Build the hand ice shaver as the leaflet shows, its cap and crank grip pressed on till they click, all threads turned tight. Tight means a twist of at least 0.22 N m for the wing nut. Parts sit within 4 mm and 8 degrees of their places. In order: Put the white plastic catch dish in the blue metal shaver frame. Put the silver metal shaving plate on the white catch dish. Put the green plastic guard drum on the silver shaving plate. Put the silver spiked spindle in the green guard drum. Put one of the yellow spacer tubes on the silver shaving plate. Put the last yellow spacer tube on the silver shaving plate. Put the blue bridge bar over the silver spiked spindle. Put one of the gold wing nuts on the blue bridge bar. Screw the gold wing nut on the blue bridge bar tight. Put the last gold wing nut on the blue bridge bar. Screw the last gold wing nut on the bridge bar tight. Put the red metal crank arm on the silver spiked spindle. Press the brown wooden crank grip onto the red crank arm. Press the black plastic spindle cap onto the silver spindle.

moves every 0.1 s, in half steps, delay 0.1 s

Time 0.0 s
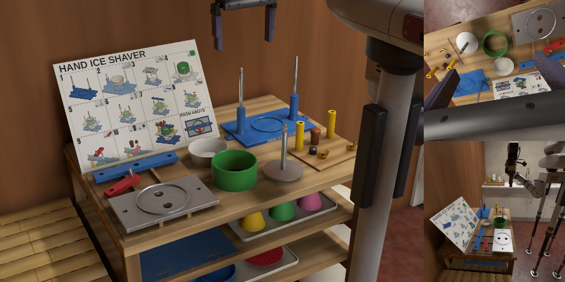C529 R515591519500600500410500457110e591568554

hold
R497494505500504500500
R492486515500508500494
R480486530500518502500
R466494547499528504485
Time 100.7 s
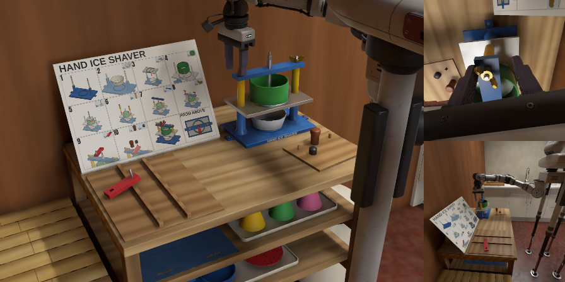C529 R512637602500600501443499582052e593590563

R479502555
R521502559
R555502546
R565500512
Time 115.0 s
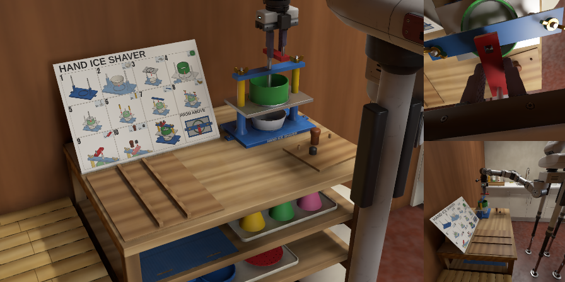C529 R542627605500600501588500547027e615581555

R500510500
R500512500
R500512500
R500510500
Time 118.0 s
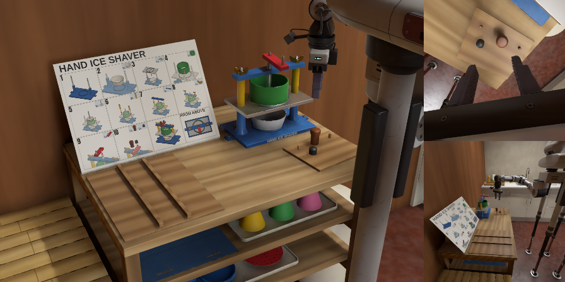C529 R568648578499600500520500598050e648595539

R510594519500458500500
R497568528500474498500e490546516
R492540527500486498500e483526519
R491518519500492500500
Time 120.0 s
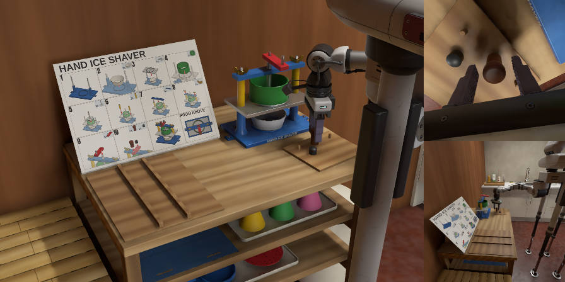C529 R569680582500600500492500600049e649615541

R500500500500500500460
R500500500500500500471
hold
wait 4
R500488500
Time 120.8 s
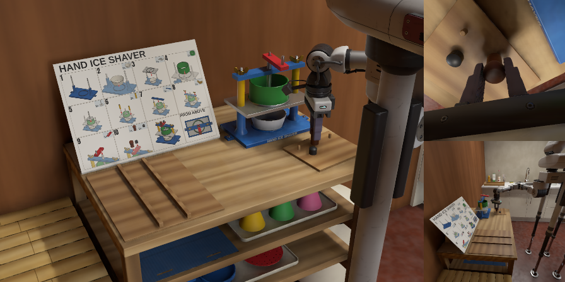C529 R569680582500600500492500600028e648615541

R500472500
R498446500
R494424499
R486400499503500503500
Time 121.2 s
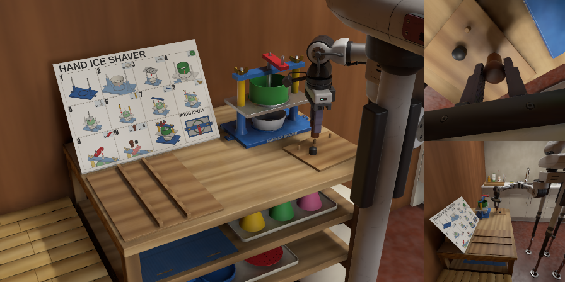C529 R569672582500600501492499600028e649612541

R478384499505500503500
R473378500505500503500e486450507
R468380503505500503500
R465382508505500503500
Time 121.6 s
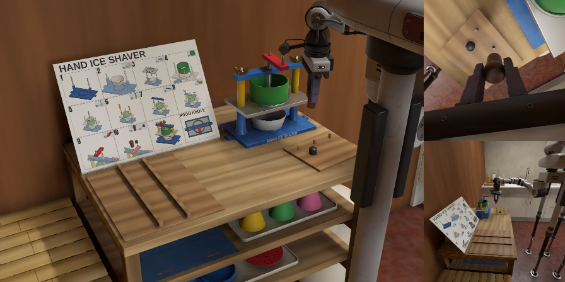C529 R564648582498600504492496600028e647601541

R462384513507500504500
R456388522507500504500
R451398531505500503500
R450426544504500501500
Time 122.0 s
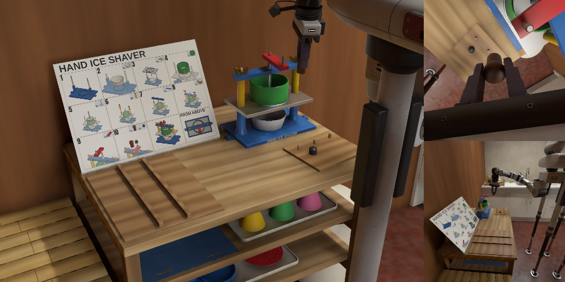C529 R555624586496599509492491599028e639589544

R453456550504500501500
R466486545
R480500532
R492504517
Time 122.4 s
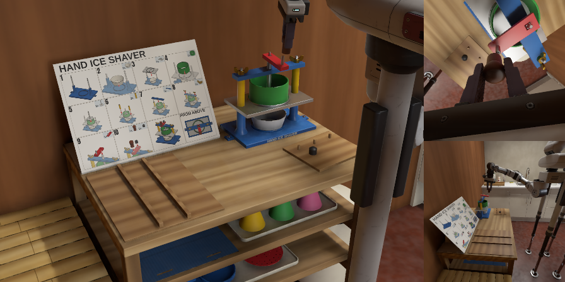C529 R547615595495599511492489599028e628583550

hold
hold
hold
R500502500
R498506500
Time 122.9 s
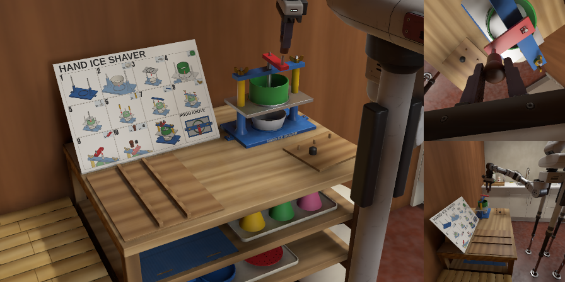C529 R546616596495599511492488599028e627583551

R498508500
R498510500
R498510501
R498510501502500500500
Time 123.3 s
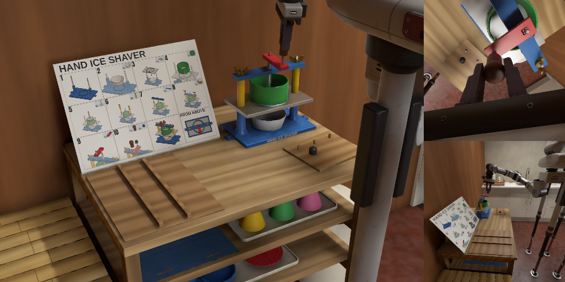C529 R546618596495599511492488599028e627584551

R500510500
R500510500
R500510502
R498510501
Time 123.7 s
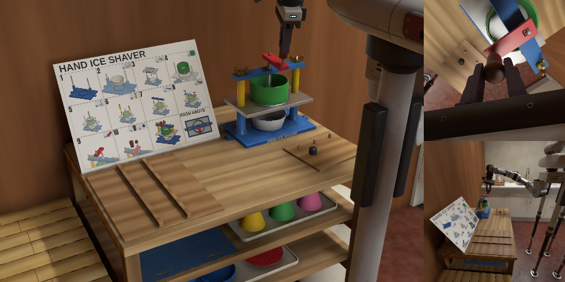C529 R546620597495599512492488599028e627585551

hold
R500502500
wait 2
R500510502
R500518502
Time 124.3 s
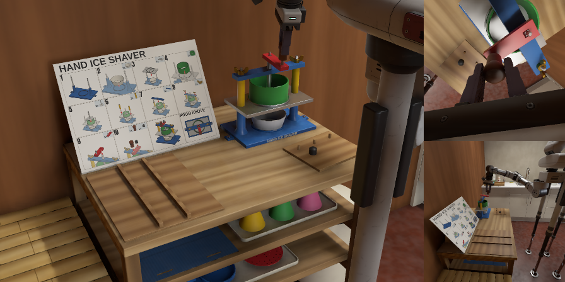C529 R546621597495599512492488599028e627585551

R500522502501500502500
R500520502503500503500
R500518502507500504500
R500518502509500506500
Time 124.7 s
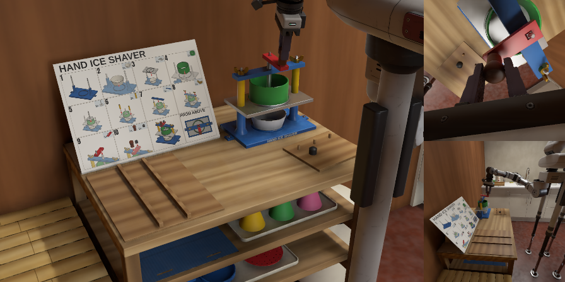C529 R546625597494599513492486599028e628587551

R500520502511500507500
R499524504509500506500
R499526504507500504500
R497528503505500503500
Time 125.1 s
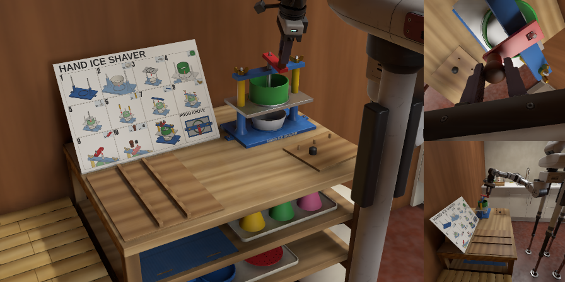C529 R546627597489597520493479597028e632589550

R497528505503500503500
R497526505500500500500
R499516506491500496500
R499506504485500492500
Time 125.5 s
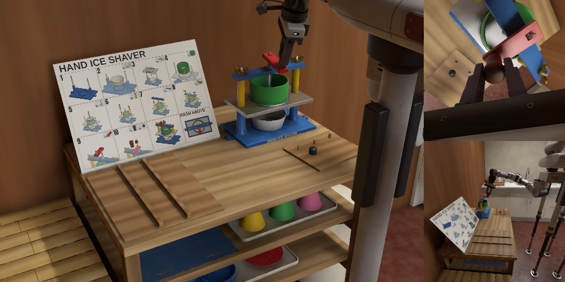C529 R546627597487596524494475597028e634590549

R499498504481500491500
R500490502483500492518
R500492502489500493500
hold
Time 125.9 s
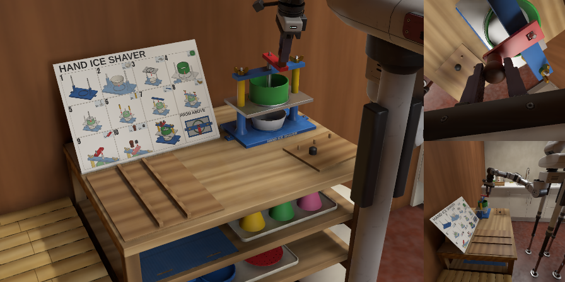C529 R546625597492599514492486599028e629588551

hold
hold
hold
hold
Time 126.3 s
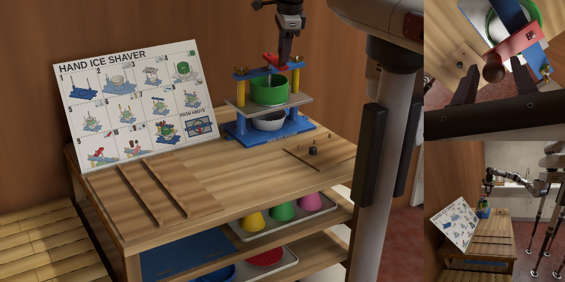C529 R546625597494599512492487599046e628587551

hold
R502486499
R503472495500500500496
R507458487
R514454477
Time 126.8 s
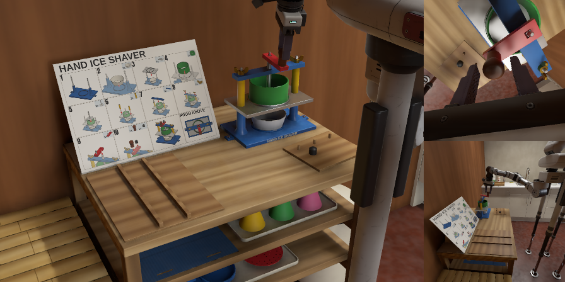C529 R546622597494599512492487599046e628586551

R525460457498502500500
R538476437496504499500
R544512428496504499500
R546552429494504499500
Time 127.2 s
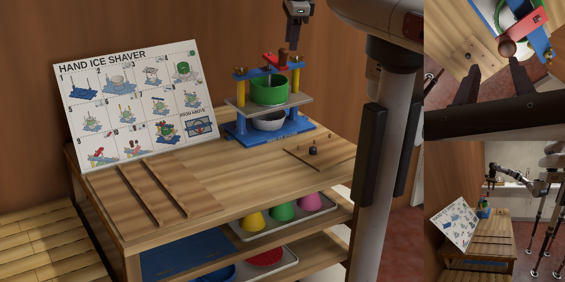C529 R551614588494599511494488599042e633582546

R541590440493504496500
R534612451493506496500
R528622461493506496500
R524624469493506496500
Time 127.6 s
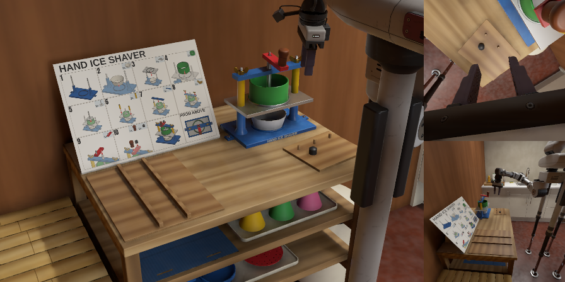C529 R559631575497600508497492600042e645590540

R521626474493504496500
R517624479492504498500
R514614485494504499500
R509598490e509554498
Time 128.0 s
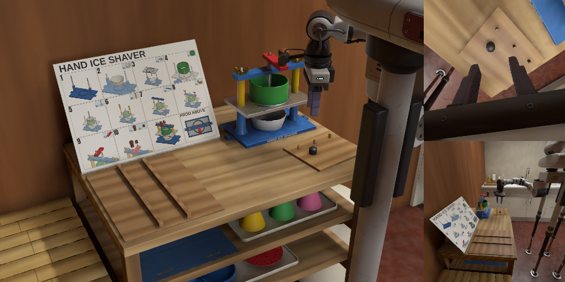C529 R564657569499600502500498600042e650602539

R503570495498502500500
R502542499
R502518500
hold
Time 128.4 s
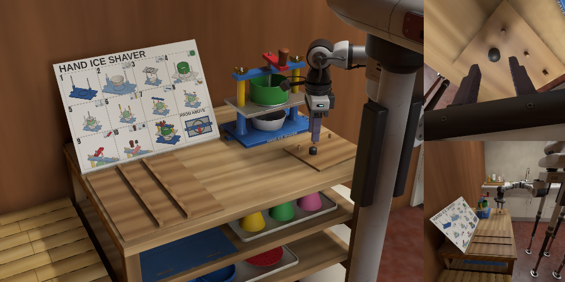C529 R565673568499600500502500600042e651610539

R500500500
hold
R500502500
R500510500500500498500
R500522498
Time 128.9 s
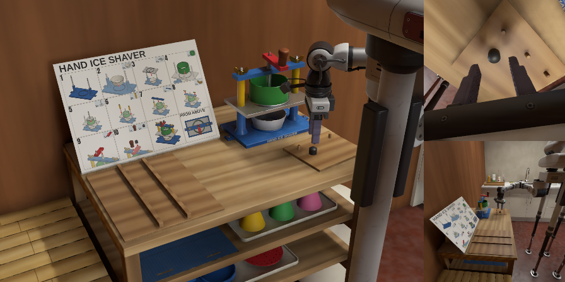C529 R566674568499600500502500600042e651610539

R500536500
R500544500
R500540500
R500530498
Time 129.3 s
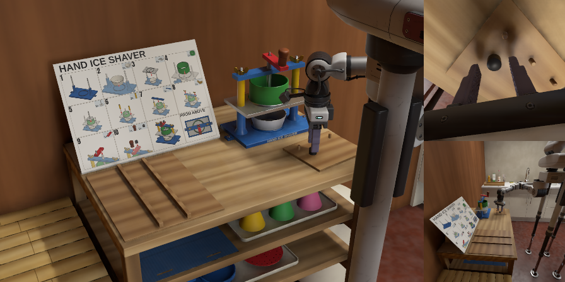C529 R566681568500600500502500600042e650613539

R500516500
hold
R500500500
R500500500500500500460
R500500500500500500460
R500500500500500500460
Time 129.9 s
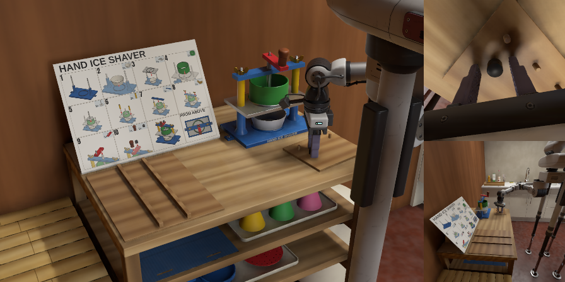C529 R566684568500600500502500600042e650615539

hold
hold
R500500500500500500472
hold
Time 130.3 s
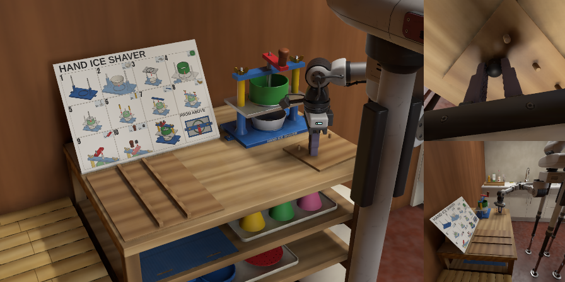C529 R566684568500600500502500600021e650615539

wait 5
R500486500
R500466500
R500434500
R500406500
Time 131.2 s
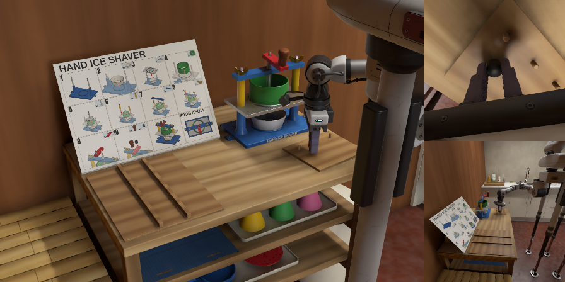C529 R566681568500600501502499600020e650613539

R500382500e497446497
R500370500e497442495
R502364500e493436494
R500362502e489432495
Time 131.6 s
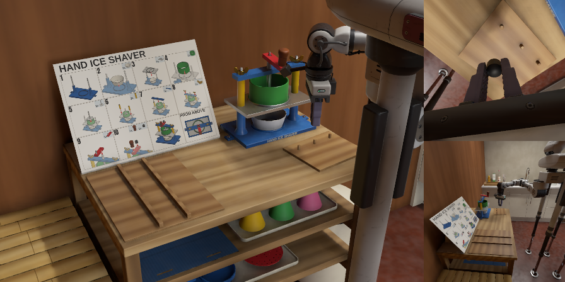C529 R565658568500600501502499600020e650603538

R493364511e479438503
R484370525e466438512
R468382546
R453396567
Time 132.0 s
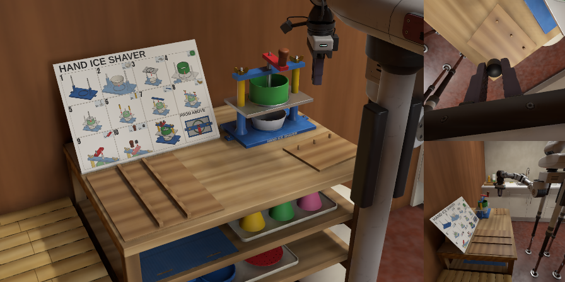C529 R564630570500600501502499600020e646589538

R440422588
R433448601500500500500
R430482611
R432512613
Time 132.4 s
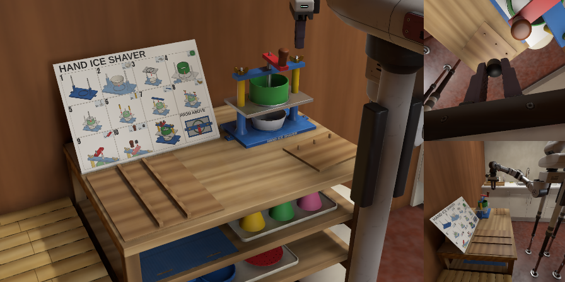C529 R554613584500600500502500600020e629580548

R441542601
R452558581
R468554556
R484538533
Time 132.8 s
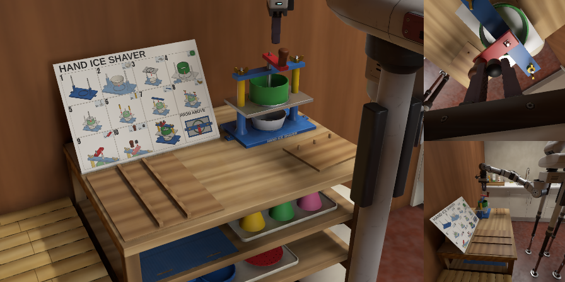C529 R540618607500600500502500600020e611583557

R494522515
R499508506
hold
hold
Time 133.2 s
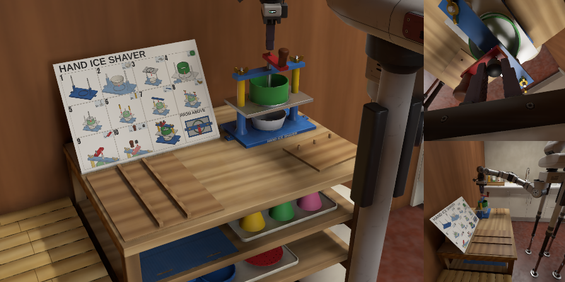C529 R538622612500600501502499600020e608585559

hold
R502504500
R502508500
R502510500
R501510502
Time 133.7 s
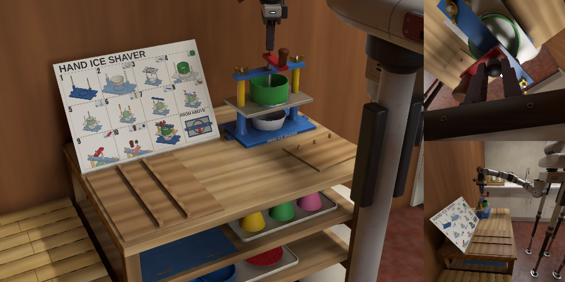C529 R538623612500600501502499600020e608586559

R500510502
R500510500
R500508500
R502508500
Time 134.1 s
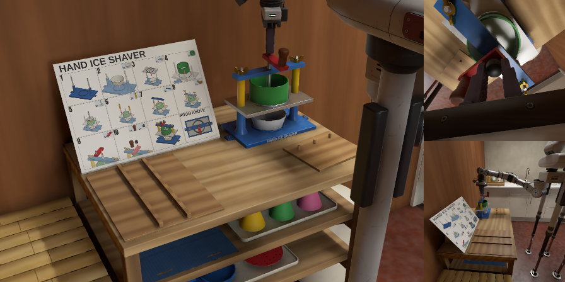C529 R538625612500600501502499600020e608587559

hold
R500502500
hold
hold
R500506500
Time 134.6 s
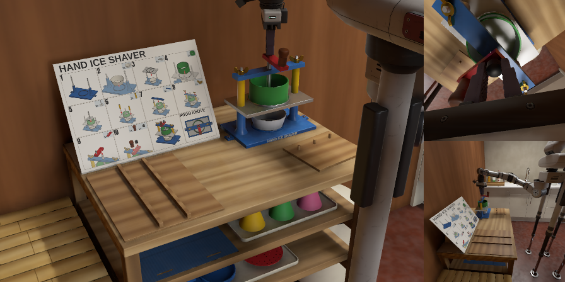C529 R538626612500600501502499600020e608587559

R500510500
R502514499
R500518498
R500524498
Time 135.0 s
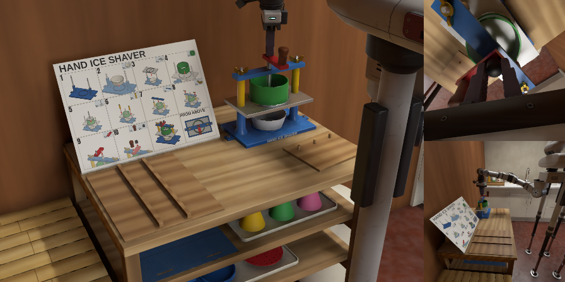C529 R538627612499600502502498600020e609588559

R500528498
R500530500
R502528500
R502522499
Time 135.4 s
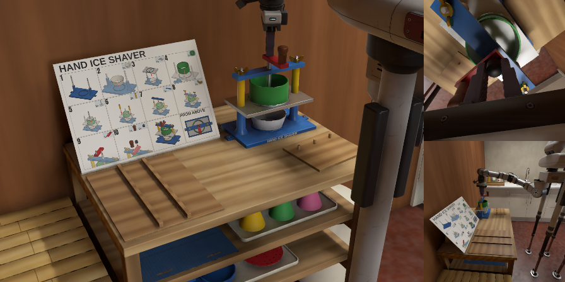C529 R538627612499600502502498600020e609588559

R502516499
R502510499
R502504499498500500512
hold
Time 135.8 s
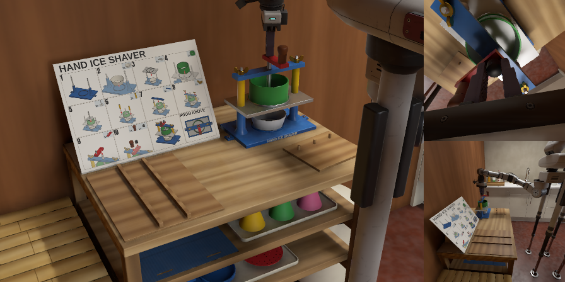C529 R538627612499600502502498600020e609588559

hold
R500504500
hold
hold
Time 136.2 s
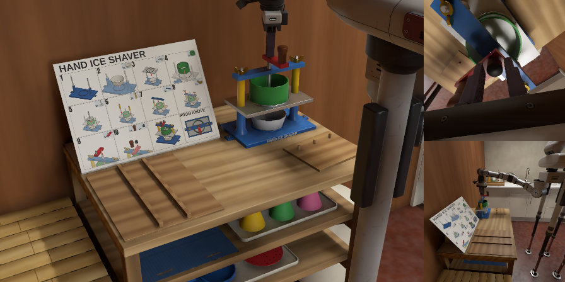C529 R538628612499600501502499600032e609588559

hold
hold
R500486500
R500470500500500500510
R503444497
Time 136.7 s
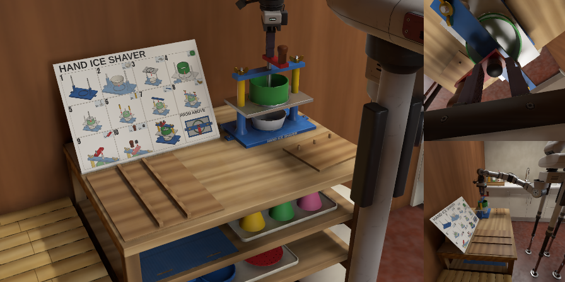C529 R538627612499600501502499600032e609587559

R506424491500500500524
R510412484
R511416480500500500527
R511436482
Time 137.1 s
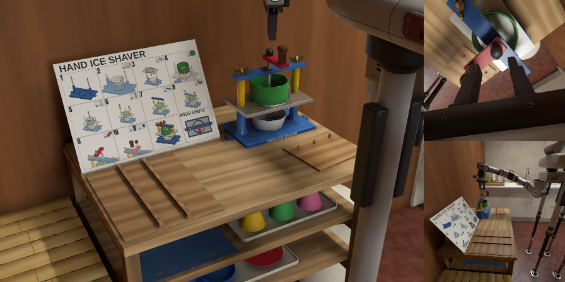C529 R539615611499600501502499600039e607580557

R507458489
R503482495498500500500
hold
hold
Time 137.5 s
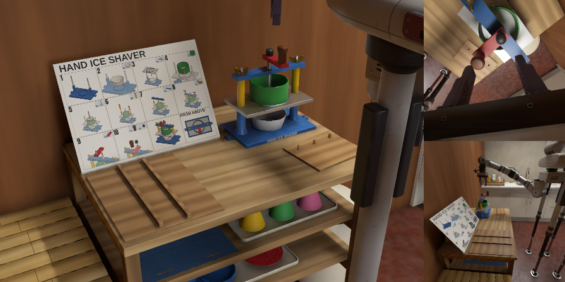C529 R541602608500600501502499600059e607575555

hold
hold
hold
hold
